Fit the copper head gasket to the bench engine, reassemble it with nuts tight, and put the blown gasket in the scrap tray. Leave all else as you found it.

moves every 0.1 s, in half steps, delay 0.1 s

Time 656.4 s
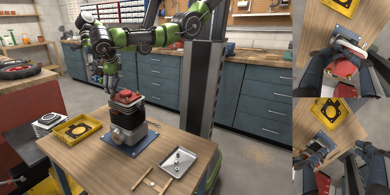C525 R431554458500600500472500596070t500455645i512543647m488543646e494535514 L462568419490599504533500594000t500509644i512492646m488492645e542505435

hold
hold
Lt500491496i500506497m500506498
L503496501498498501500t500496498i500503499m500503499
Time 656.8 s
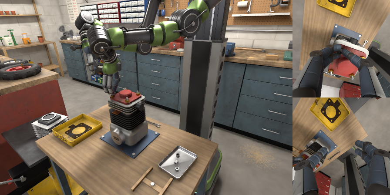C525 R431554458500600500472500596070t500455645i512543647m488543646e494535514 L462568419491599504538500592000t500509644i512492646m488492646e540503434

L502496499498494501500t500499500i500501500m500501500
L503496501500486500500t500501500i500499500m500499500
L503496501500476500500t500502500i500497500m500497500
L501498502499450498500t500503500i500496500m500496500
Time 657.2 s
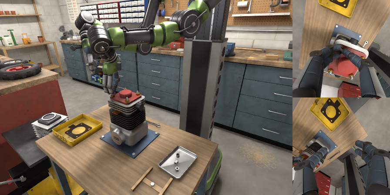C525 R431554458500600500472500596070t500455645i512543647m488543646e494535514 L462567419490599503534500594004t500511645i512491646m488490646e541503434

L499500503498416496500t500506500i500493500m500494500
L500500504500384494500t500507500m500493500
L500498504502368495500t500504500
L501498502504362494500i500498500m500498500
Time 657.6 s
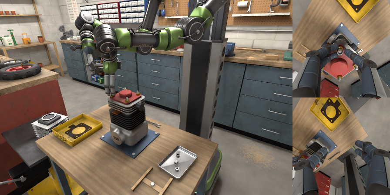C525 R431554458500600500472500596070t500455645i512543647m488543646e494535514 L461568419493600498488501599017t500518645i512484646m488484646e546510436

L501498502505360496500
L500498500505360496500
L499498498506360498500
L499498498504384500500
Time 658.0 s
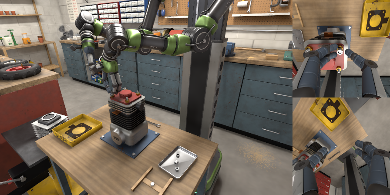C525 R431554458500600500472500596070t500455645i512543647m488543646e494535514 L461568419499600496421501562018t500518645i512483646m488482646e555520441

L500498500503426503500
hold
L503498501
hold
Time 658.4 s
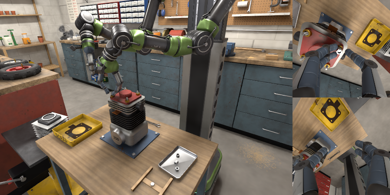C525 R431554458500600500472500596070t500455645i512543647m488543646e494535514 L460567419499600498403500524018t500518645i512483646m488482646e558524445

hold
L504498498502458499500t500497500i500504500m500503500
L506498498504424498500t500496500
L506498498504424500500t500496500i500505500m500504500
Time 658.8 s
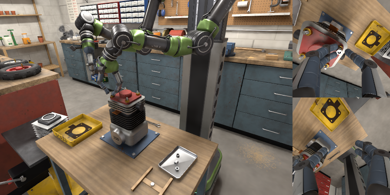C525 R431554458500600500472500596070t500455645i512543647m488543646e494535514 L460567418500600498401500514015t500517645i512485646m488484646e559524445

L504498498503454501500t500496500i500505500m500504500
L503498501501484502500t500496500i500505500
L503500501500508500500t500496500i500505500m500504500
L503500503497550499500t500496500i500499500m500504500
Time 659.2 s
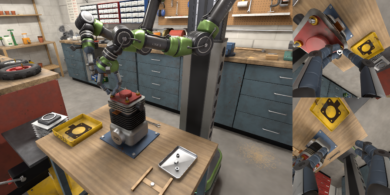C525 R431554458500600500472500596070t500455645i512543647m488543646e494535514 L460567418500600500401500487006t500512645i512489647m488488646e560525447

L502500504496594500500t500498500m500504500
L502500506494626500500t500501500m500504500
L504498505493642503500m500504500
L506496504496646506500m500505500
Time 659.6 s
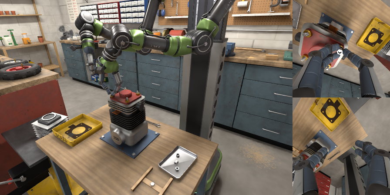C525 R431554458500600500472500596070t500455645i512543647m488543646e494535514 L461568419500600497407501536005t500512646i512488647m488491647e558523445

L506496504497648508500t500496499i500503499m500501500
L505496502499648507500t500491496i500507497m500502498
L504496500499648507500t500487494i500511496m500505497
L506496498500648506500t500487494i500512495m500506497
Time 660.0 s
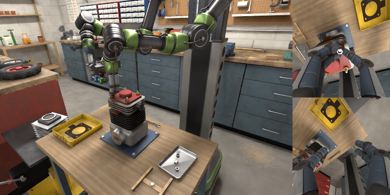C525 R431554458500600500472500596070t500455645i512543647m488543646e494535514 L461568419494600496463501593002t500510645i512487647m488494646e552517439

L506494498503640507500t500489495i500512495
L506492498504602505500t500489495i500509496m500505497
L504492498503558503500
Lm500505498
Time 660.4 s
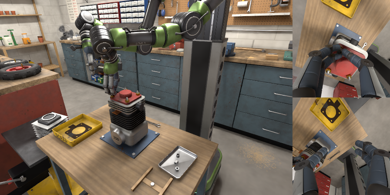C525 R431554458500600500472500596070t500455645i512543647m488543646e494535514 L462568419490599503533500595000t500509644i512489646m488496644e542505435

hold
hold
hold
L500494500498496501500t500492496i500508497m500503498
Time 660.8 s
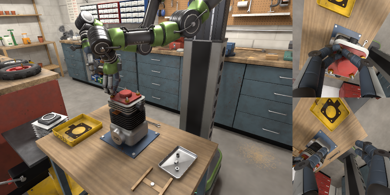C525 R431554458500600500472500596070t500455645i512543647m488543646e494535514 L462568419491599505538499592000t500508644i512489646m488496645e541503434

L500494500498492501500t500499499i500503499m500496500
L500494500497480499500t500507501i500496500m500489502
L498494501499464498500t500510501i500494500m500487502
L496496502498430496500t500510502i500494500m500486503
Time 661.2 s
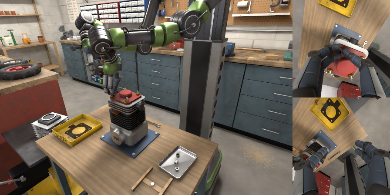C525 R431554458500600500472500596070t500455645i512543647m488543646e494535514 L462568419491600503533500594005t500512645i512486647m488493645e541504434

L497498503498398496500t500505501m500489502
L499500503500374494500i500499500m500496500
L501498502502364495500m500501500
L500496500505362496500
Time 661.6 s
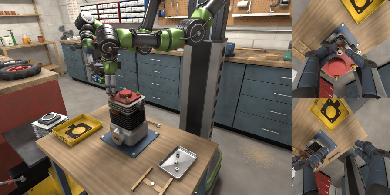C525 R431554458500600500472500596070t500455645i512543647m488543646e494535514 L461568419494600498478501598021t500519646i512482647m488480647e547512437

L500498500505360496500
L499498498505360496500
L497498499506368498500
L497496499504404500500
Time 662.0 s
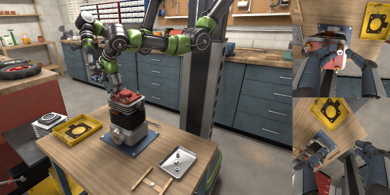C525 R431554458500600500472500596070t500455645i512543647m488543646e494535514 L461568419499600497416501554019t500519646i512482647m488482647e555521442

hold
L503498501
hold
hold
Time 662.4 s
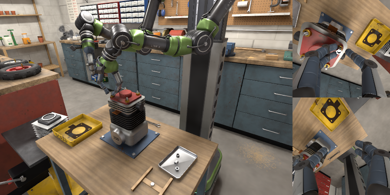C525 R431554458500600500472500596070t500455645i512543647m488543646e494535514 L460567419500600498403500524019t500519646i512482647m488483647e558523445

hold
L504498500500458500500t500494500i500505500m500506500
L506498498503422501500
L506496498503422501500t500494500i500505500m500506500
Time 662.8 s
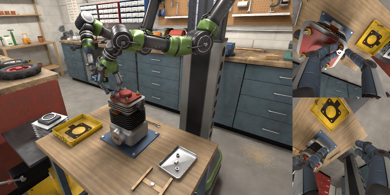C525 R431554458500600500472500596070t500455645i512543647m488543646e494535514 L460568418500600498401501514014t500516646i512484647m488485647e558524445

Lt500494500i500505500m500506500
L503498501501484502500t500494500i500505500m500506500
L503500501500508500500t500494500i500505500m500506500
L503500503497550499500t500499499i500506499m500501499
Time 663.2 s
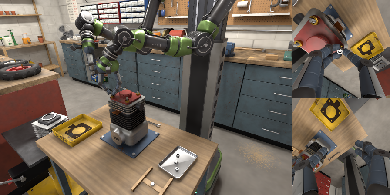C525 R431554458500600500472500596070t500455645i512543647m488543646e494535514 L460567418500600500401500487004t500511647i512489647m488490648e560525447

L503500503496594500500i500507499
L504500505494628500500t500492497i500505498m500506498
L502498506495642504500t500486495i500506497m500509497
L504496505496646506500t500482492i500509495m500512495
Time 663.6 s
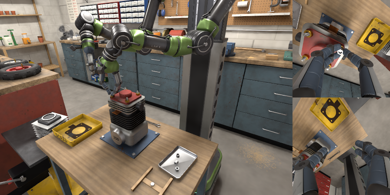C525 R431554458500600500472500596070t500455645i512543647m488543646e494535514 L461568419500600497407501536002t500511646i512491647m488492647e558523445

L506496504496648506500
L508496503497648508500t500485493i500511495
L509496501499648507500m500510496
L508496499501648508500
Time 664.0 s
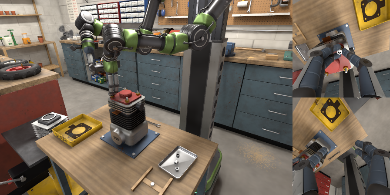C525 R431554458500600500472500596070t500455645i512543647m488543646e494535514 L461568419494600496463501593000t500508646i512491647m488493647e552517439

L507496497503640507500
L506494498502602506500
hold
L504496500500522500500
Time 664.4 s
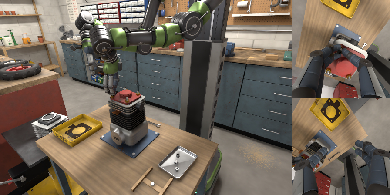C525 R431554458500600500472500596070t500455645i512543647m488543646e494535514 L462568419490599504533500594000t500508646i512491647m488493647e542505435

hold
hold
hold
L502496499500496500500t500493497i500506498m500505498
L502496499500492500500t500501500i500501500m500501500
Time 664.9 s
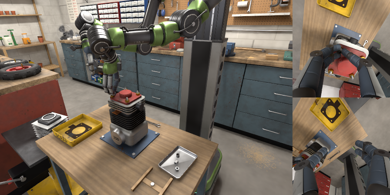C525 R431554458500600500472500596070t500455645i512543647m488543646e494535514 L462568419491599504538500593000t500508646i512491647m488493647e540503434

L502496499500482500500t500502500i500499500m500499500
L501498502498466501500t500502500i500497500m500497500
L499498503499432498500t500503499i500496499m500496499
L500500504498398496500t500507499i500492499m500492499
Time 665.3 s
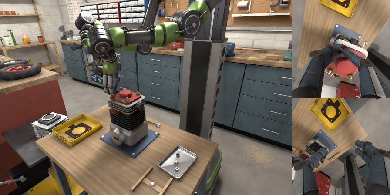C525 R431554458500600500472500596070t500455645i512543647m488543646e494535514 L462567419491600503530500595004t500512646i512489647m488491647e541504434

L500498504500374494500t500508499m500491499
L500498504502364495500t500505500i500496500m500491500
L501498502505362496500m500497500
L500498500505360496500
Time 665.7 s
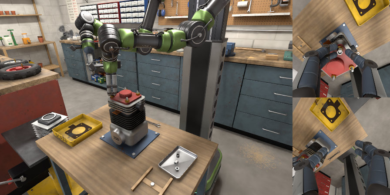C525 R431554458500600500472500596070t500455645i512543647m488543646e494535514 L461568419494600497469501595020t500519645i512482646m488482646e550515438

L499498498506360498500m500502500
L499498498506368500500
L499498498504404500500t500499500
hold
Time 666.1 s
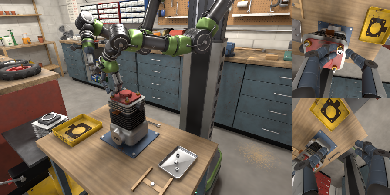C525 R431554458500600500472500596070t500455645i512543647m488543646e494535514 L461568419499600497411501546020t500519646i512482646m488482646e557522443

L501498502501480502500
L503498501
hold
L504498500500500500500
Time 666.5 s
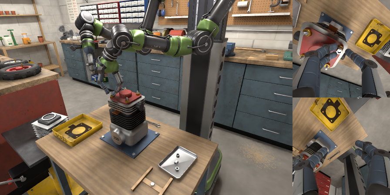C525 R431554458500600500472500596070t500455645i512543647m488543646e494535514 L460568419499600498403500524019t500518646i512482646m488482646e559524445

hold
L504498498502478499500t500495500i500505500m500504500
L505498496504438498500
L503498497504422500500t500495500i500505500m500504500
L504498498503440501500t500495500i500505500m500504500
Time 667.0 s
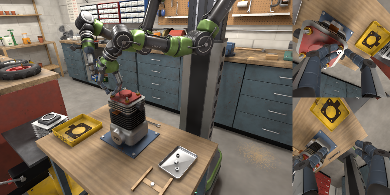C525 R431554458500600500472500596070t500455645i512543647m488543646e494535514 L460568418500600499401500513013t500515646i512485646m488485646e559524445

L503498501t500495500i500505500m500504500
L503498501500494500500t500495500i500505500m500504500
L503500503497528499500t500499500i500500499m500505500
L503500503496572500500i500499499m500505500
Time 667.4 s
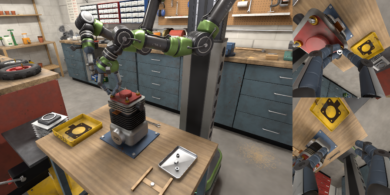C525 R431554458500600500472500596070t500455645i512543647m488543646e494535514 L460567418500600500401500487004t500510646i512490647m488489647e560525447

L504500505494614500500m500505500
L504498505494636502500t500497499i500501500m500501500
L504498505495646504500t500492497i500505499m500503498
L506498504496648506500t500487494i500508497m500507496
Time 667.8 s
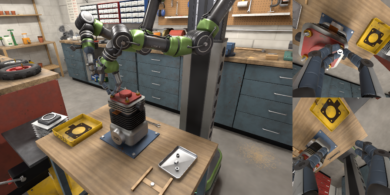C525 R431554458500600500472500596070t500455645i512543647m488543646e494535514 L461568419500600497407501536004t500512646i512488646m488492647e558523444

L508496503499648507500t500485493i500510496m500509495
L507496501499648507500t500487494
L508496499500648506500m500508497
L507494497501648508500i500510496m500507497
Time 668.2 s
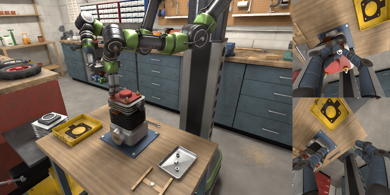C525 R431554458500600500472500596070t500455645i512543647m488543646e494535514 L461568419494600496463501593000t500509645i512490646m488494645e551516439

L507494497502624506500
L506494498503580503500
hold
hold
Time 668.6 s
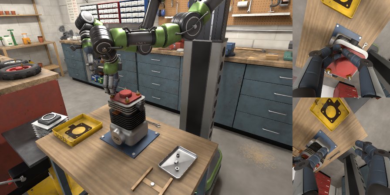C525 R431554458500600500472500596070t500455645i512543647m488543646e494535514 L462568419490599503533500594000t500509645i512490646m488494645e541504434

hold
L503494501
Lt500491496i500507497m500505498
L503494501500498500500t500497499i500503499m500502499
L503496501500492500500t500501500i500499500m500499500
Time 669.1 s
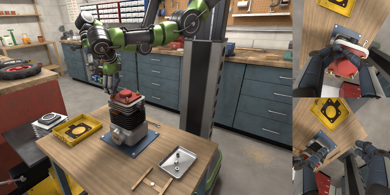C525 R431554458500600500472500596070t500455645i512543647m488543646e494535514 L462568419491599504538500593000t500509645i512490646m488494646e540503434

L503496501500482500500t500502500i500498500m500498500
L501496502497466499500t500503500i500497500m500497500
L501498502498432496500t500504500i500496500m500496500
L500500504498398496500t500507500i500494500m500492500
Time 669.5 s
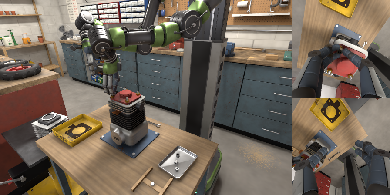C525 R431554458500600500472500596070t500455645i512543647m488543646e494535514 L462567419491600503530500595005t500512646i512488646m488491646e541504434

L500500504500374496500i500496500m500491500
L499498503502364495500
L501498502505362496500m500497501
L500498500505360496500m500500501
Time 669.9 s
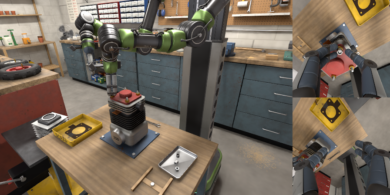C525 R431554458500600500472500596070t500455645i512543647m488543646e494535514 L461568419494600497469501595019t500518646i512483646m488482646e550515438

L499498498506360498500
L497498499506368498500
L499496498504404500500
hold
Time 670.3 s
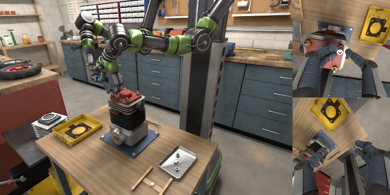C525 R431554458500600500472500596070t500455645i512543647m488543646e494535514 L461568419500600497411501546019t500519646i512483646m488482647e557522443

L503498501501480502500
hold
hold
hold
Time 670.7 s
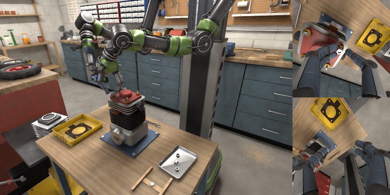C525 R431554458500600500472500596070t500455645i512543647m488543646e494535514 L460568419500600498403500524019t500519646i512483646m488482647e559524445

L504498498502458499500t500495500i500505500m500506500
L506498498504424498500
L504498498504424500500t500495500i500505500m500506500
Lt500494500i500505500m500506500
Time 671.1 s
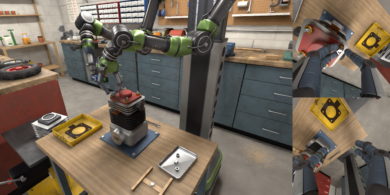C525 R431554458500600500472500596070t500455645i512543647m488543646e494535514 L461568418501600499400501507012t500515646i512486647m488486647e559524446

L503498501501484502500t500495500i500505500m500506500
L504500500498508501500t500494500i500501500m500506500
L503500503496550500500t500497499i500502499m500502499
L503500503496594500500t500493496i500506497m500505497
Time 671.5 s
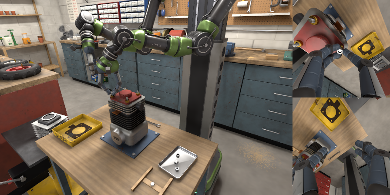C525 R431554458500600500472500596070t500455645i512543647m488543646e494535514 L460567418500600500401500488004t500511646i512489647m488491648e560525447

L504500505494628500500t500489494i500510496m500507496
L504498505494642502500t500487493i500510496m500508496
L506496504496646506500
L508496503497648508500
